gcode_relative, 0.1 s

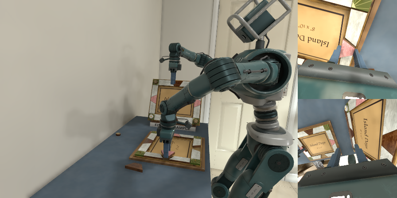R 458 -167 308, 0 0 -100, -1 -100 0, 44. L 405 271 42, 0 -12 -99, 0 99 -12, 39. Base. Camera 278 1117 430, 25 -95 -18, -97 -26 4

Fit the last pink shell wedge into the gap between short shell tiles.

T2 G91 G1 X0.1 Y0.6 Z-2.8 A0.0 B0.0 C0.0 S29.9
